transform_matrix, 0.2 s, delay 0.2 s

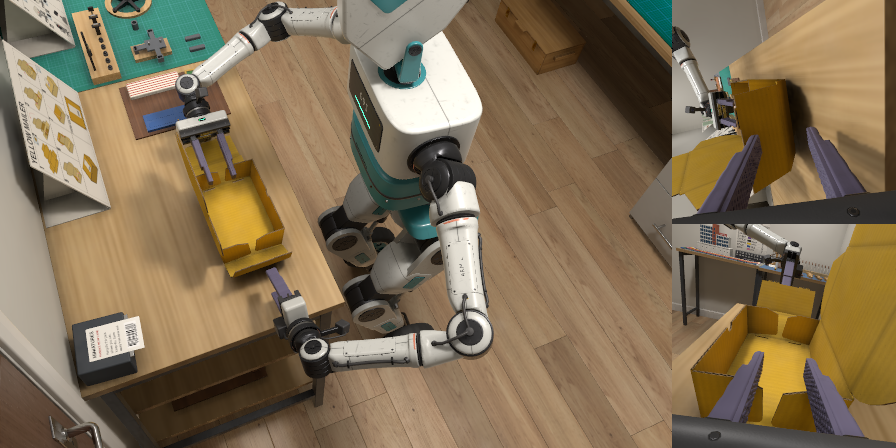R 468 -97 75, -9 96 -25, 99 11 6, 48. L 418 235 75, 10 -90 -42, -5 42 -91, 55. Base. Camera 552 903 1424, -20 -49 -85, -95 30 5
right matrix: -0.087 0.992 -0.094 0.468 0.242 0.112 0.964 -0.097 0.966 0.061 -0.250 0.075; gripper: 0.048
left matrix: -0.994 -0.047 0.098 0.418 -0.109 0.418 -0.902 0.235 0.001 -0.907 -0.421 0.075; gripper: 0.055
base: 0.000 0.000 0.000

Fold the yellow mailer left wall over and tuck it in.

right matrix: -0.075 0.993 -0.094 0.469 0.255 0.110 0.961 -0.098 0.964 0.048 -0.261 0.065; gripper: 0.050
left matrix: -0.994 -0.048 0.098 0.420 -0.109 0.418 -0.902 0.234 0.002 -0.907 -0.421 0.074
